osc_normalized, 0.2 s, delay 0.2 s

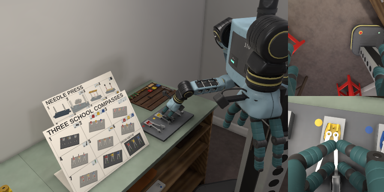R 348 -272 45, 37 -34 -87, -68 -74 1, 0, tips 18 -6 130, 19 7 131, -19 9 131, -19 -9 131. L 351 449 468, 0 0 -100, 0 -100 0, 112, tips 19 66 131, 19 -66 131, -19 -66 131, -19 66 131. Base. Camera 622 794 814, -12 -85 -51, -98 17 -5

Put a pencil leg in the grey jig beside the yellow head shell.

[0.000, 0.000, 0.000, 0.000, 0.000, 0.000, 0.81, 0.000, 0.000, 0.000, 0.000, 0.000, 0.000, 0.000, 0.000, 0.000, 0.000, -0.009, -0.001, 0.000, 0.000, 0.000, 0.000, 0.000, 0.000, -1.00, 0.000, 0.000, 0.000, 0.000, 0.000, 0.000, 0.000, 0.000, 0.000, 0.000, 0.000, 0.000, 0.000, 0.000, 0.000]
